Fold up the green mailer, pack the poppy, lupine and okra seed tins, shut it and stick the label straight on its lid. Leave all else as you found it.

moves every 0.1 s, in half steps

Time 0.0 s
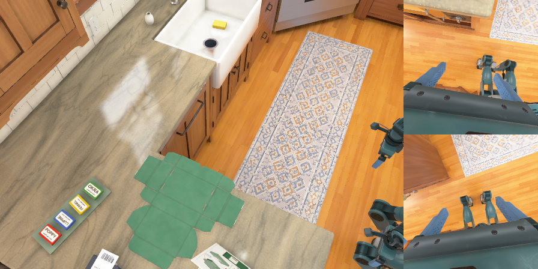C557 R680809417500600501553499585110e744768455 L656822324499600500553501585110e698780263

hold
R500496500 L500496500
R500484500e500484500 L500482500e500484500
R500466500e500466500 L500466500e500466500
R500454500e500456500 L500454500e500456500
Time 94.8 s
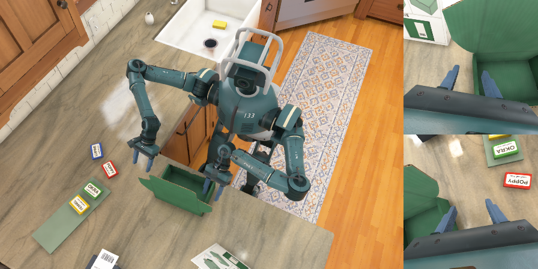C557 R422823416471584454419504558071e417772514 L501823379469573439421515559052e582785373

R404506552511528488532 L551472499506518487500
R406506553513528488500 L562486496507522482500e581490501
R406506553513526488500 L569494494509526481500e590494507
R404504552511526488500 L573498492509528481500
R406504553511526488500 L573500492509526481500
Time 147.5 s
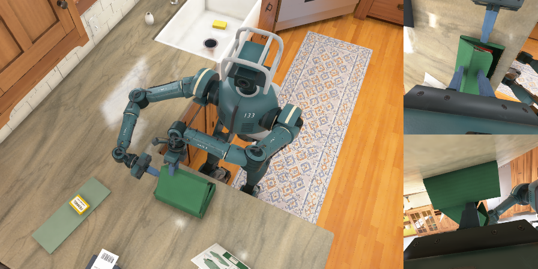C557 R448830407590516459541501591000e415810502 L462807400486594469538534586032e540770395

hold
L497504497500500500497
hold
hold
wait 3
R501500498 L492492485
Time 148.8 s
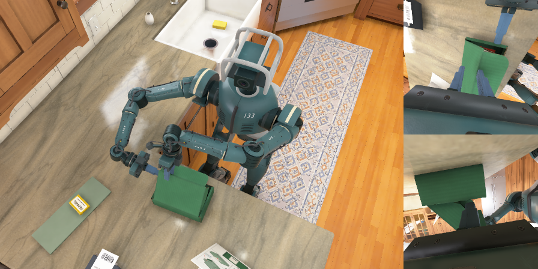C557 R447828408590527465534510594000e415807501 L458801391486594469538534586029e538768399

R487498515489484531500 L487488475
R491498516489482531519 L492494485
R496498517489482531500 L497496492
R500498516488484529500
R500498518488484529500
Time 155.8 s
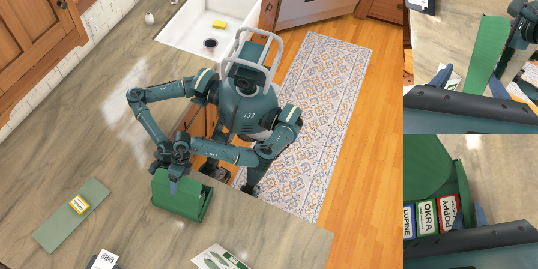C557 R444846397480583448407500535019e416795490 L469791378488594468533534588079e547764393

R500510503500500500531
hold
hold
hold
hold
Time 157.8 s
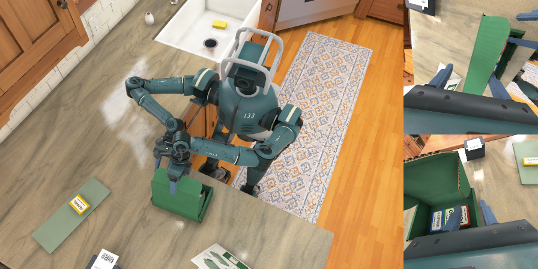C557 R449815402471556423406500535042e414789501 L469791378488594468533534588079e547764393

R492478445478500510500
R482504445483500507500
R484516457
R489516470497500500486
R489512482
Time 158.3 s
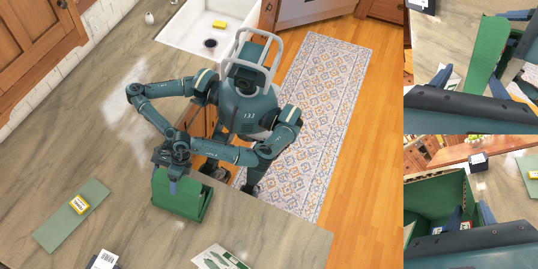C557 R445816390469547418407500535035e415792494 L469792378488594468533534588079e547764393

R488508489500500500473
R489504498
R492502501
R496500502
hold
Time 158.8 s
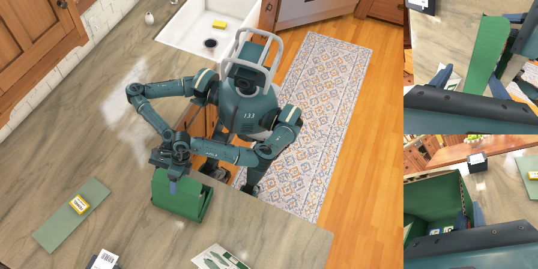C557 R443817389469547418406500535013e415792495 L469792378488594468533534588079e547764393

hold
R500500500500500500487
hold
hold
hold
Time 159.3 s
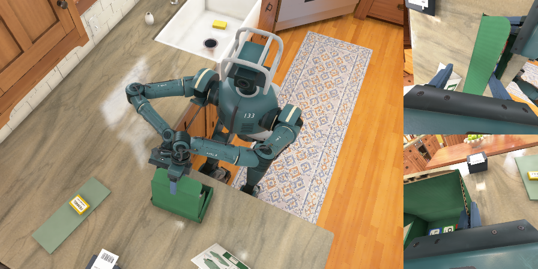C557 R443817389469547418406500535002e415792495 L469792378488594468533534588079e547764393

hold
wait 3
L503488508500502500500
L505476515
L504470514
L498474506500500500493
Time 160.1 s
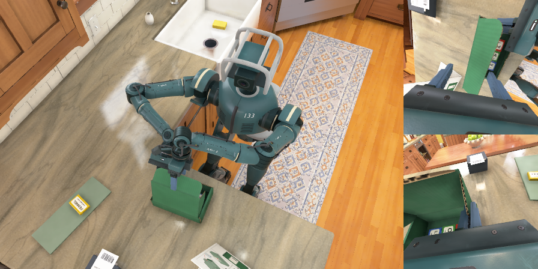C557 R443817389469547418406500535002e415792495 L470786380487594468534534588079e547762394

L488488492
L482506481500500500485
L478522486
L480530499500500500486
L478532510
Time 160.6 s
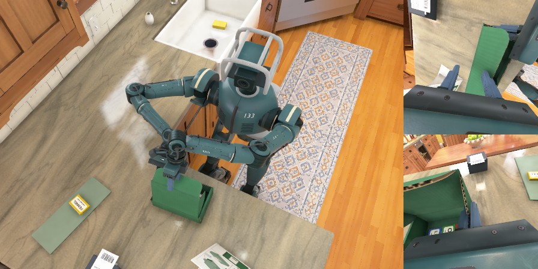C557 R443817389469547418406500535002e415792495 L465790378488594468534534588050e543764397

L474534517
L470536519
L471534515
L477530509
L482524506
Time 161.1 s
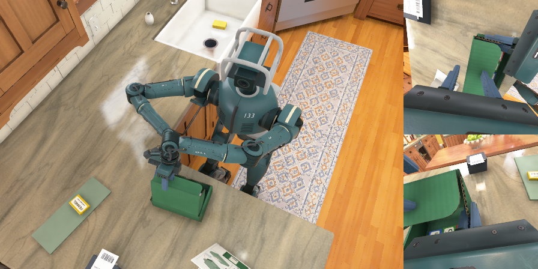C557 R443817389469547417407501536002e415793495 L459798382488594468534534588049e537768399

L489520506e500504500
L498518509
L502512504
hold
hold
L501502498500500500487
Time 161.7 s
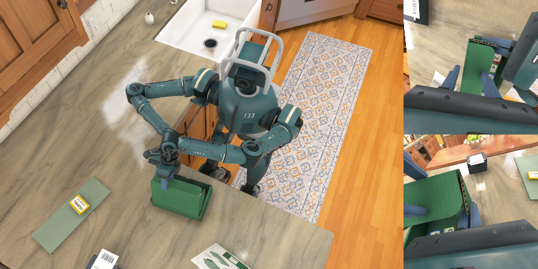C557 R443817389469547417407501536002e415793495 L458801383488594468534534588049e537769399

hold
hold
hold
hold
hold
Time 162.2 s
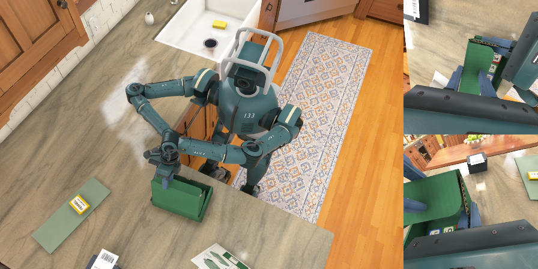C557 R443817389469547417407500536002e415793495 L458801383488594468534534588037e537769399

R500500500500498500530
hold
L498502499
hold
hold
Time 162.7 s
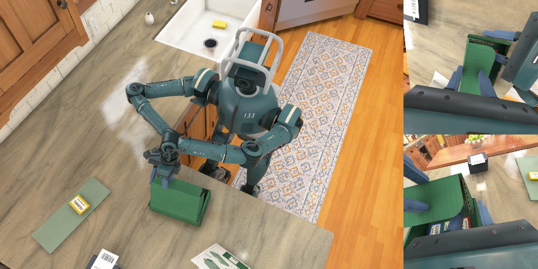C557 R443817389470547417406500535032e415793495 L458801383488594468534534588037e537769399

hold
R505500512
R515498534
R520498547503502497500e496490526
R520500544506504490500
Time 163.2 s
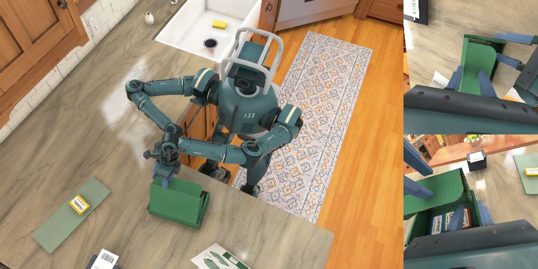C557 R446817397470548418407502536032e414792499 L458801383488594468534534588036e537769399

R512504532509506481500
R501508520511506475500
R496510510513508469500
R496510507515508468500
R498508506515508468500
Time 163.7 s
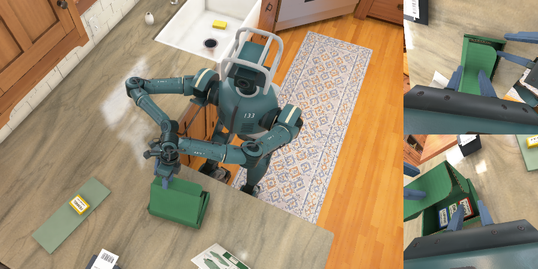C557 R447819401479565427412521543032e414790503 L458801383488594468534534588036e537769399

R495508506515510468500
R495508506513510466500
R495508506513508466500
R495506506515508468500
R498506506515508468500
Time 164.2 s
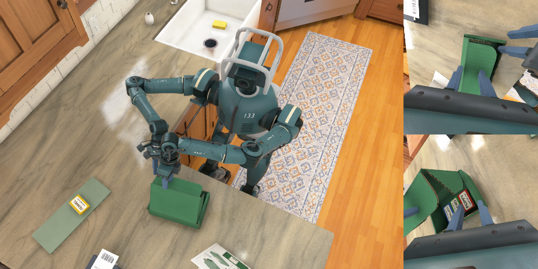C557 R445821403496578438426540555032e414790504 L458801383488594468534534588036e537769399

R498508506515508468500
R496508507515508468500
R498506506515508468500
R498506506515510468500
R496506505515510468468
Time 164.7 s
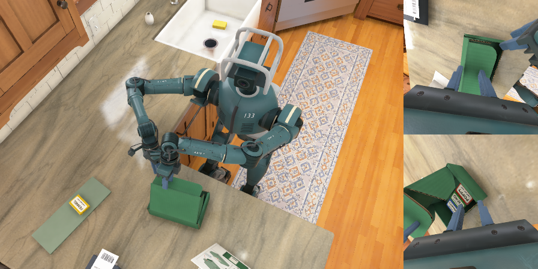C557 R445822405517584449446551567032e414792504 L458801383488594468534534588036e537769399

R497506503513508469500
R499506502515508468500
R497506503515508468500e500504497
R497506503513510466500
R497506503515510468500
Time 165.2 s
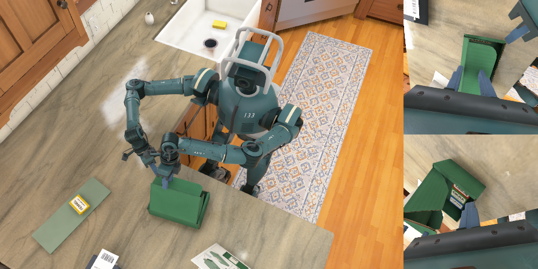C557 R444824406539582458469555578000e414794502 L458801383488594468534534588036e537768399

R497504503515508468500
R497504500515508468500
R497504500515508468500
R499504502515508468500
R496504502513510469500
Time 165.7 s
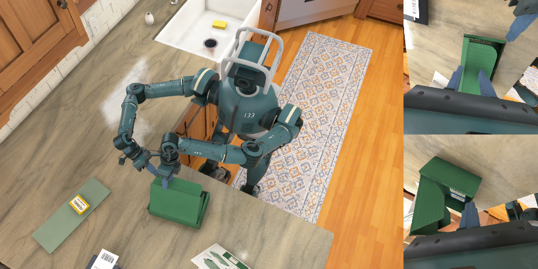C557 R443825406561572466492549587000e414798500 L458801383488594468534534588037e537769399

R497502500512510468500
R499502502513508466500
R498502499515508468500
R501502496515508468500
R504502495515510468500
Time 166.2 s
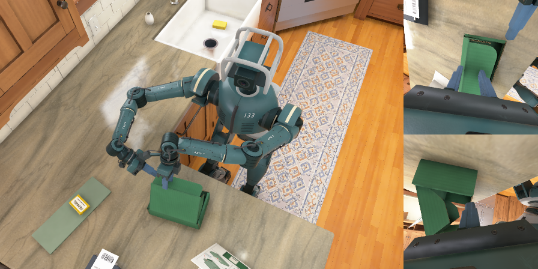C557 R443825406578554469513535593000e415802497 L458801383488594468534534588037e537769399

R507504495515510468500
R508502494515508468500
R507502492515508468500e504516493
R504502493515510468500e502514494
R504502493513510466500e503516497
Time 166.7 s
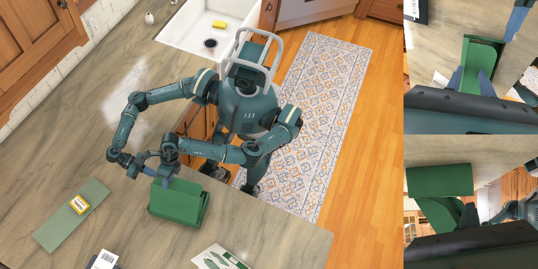C557 R445826404589533468529515595000e415807495 L458801383488594468534534588037e537769399

R507502492512508468500e504522495
R505502494512508474500e503520497
R504500495510506479500e503516500
R501500496505504485500
hold
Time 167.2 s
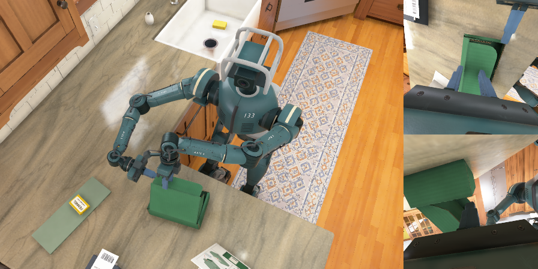C557 R446826403592517465535501594000e416812495 L458801383488594468534534588037e537769399

R500500500501500498500
hold
hold
R493502486500496500500
R488506471500494500500
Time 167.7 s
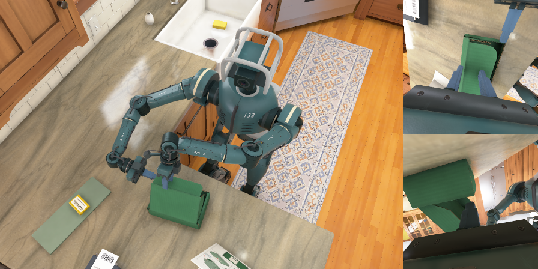C557 R445826401593517467534500594000e417812492 L458801383488594468534534588037e537769399

R489506470500494500500
R490506475500494500500
R493512486
R500518494
R500518500
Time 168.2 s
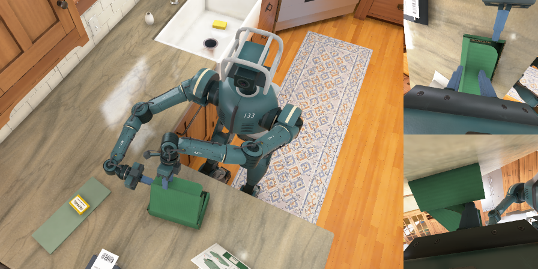C557 R443829396594517470530500595000e420813483 L458801383488594468534534588036e537769399

R500514500
R500514500
L498504499
L497510497500494500500
L495516493500486500500
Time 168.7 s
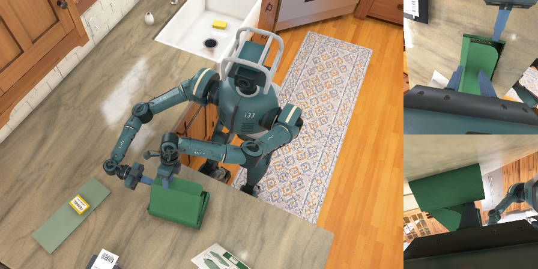C557 R443829397594515470531501595000e420814483 L458802383489594468531534589037e537769399

L494520495
L493522499499496502497
L493526502
L495530506
L498534511
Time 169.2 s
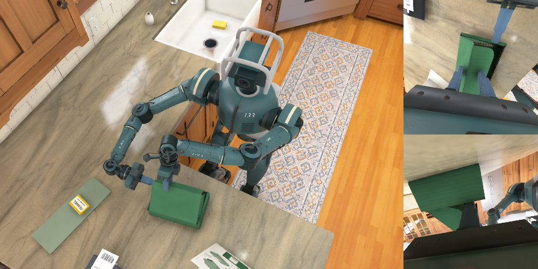C557 R443829397594515470531501595000e420814483 L457808385490594467528535590034e536772398

L501538514500500500503
L502540515
L504538514
L500526506
L498512499
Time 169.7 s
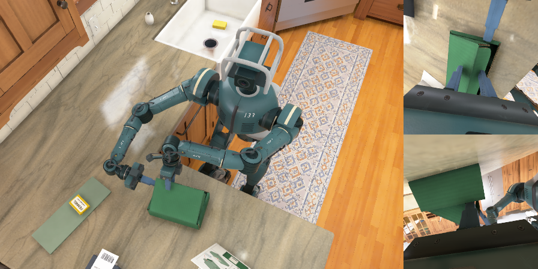C557 R443829397594515470531501595000e420814483 L459816389490594467528534590037e537775395

hold
hold
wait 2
L500522500
L502542504500500500505e505512491
L500550500
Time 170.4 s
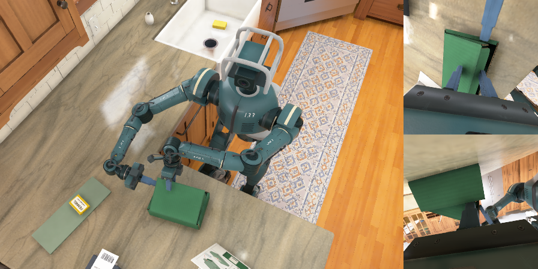C557 R443829397594515470531501595000e420814483 L459821390490594467528534590043e537777395

L500550497500500500512
L500536494
L498518493
L498508493
L498506493500500500525
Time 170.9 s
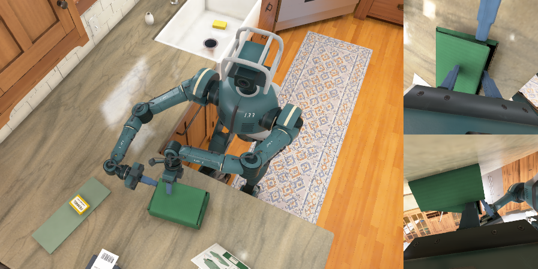C557 R443829397594515470531501595000e420814483 L459828390490594468528534590056e538780393

L500510500504500498500
L503514508510500498521
L504512511515500495500
L504510511519500493500
L502514510521500494500
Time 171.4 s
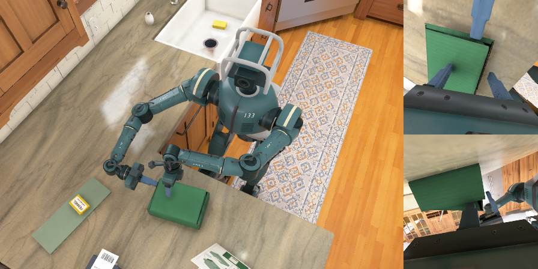C557 R443829397594515470531501595000e420814483 L460830392494598480529521593082e537783393

L502518507518500494500
L500520506
L500520503504500498500
L499514502
L500512500
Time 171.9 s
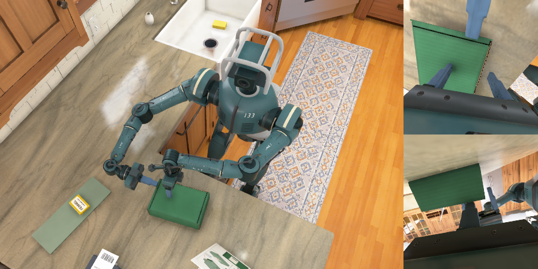C557 R443829397594515470531501595000e420814483 L460834393495599486529514594082e537786393

hold
hold
R501500498 L500492500
R498486499 L500478500
R490468502500502503500 L504460498
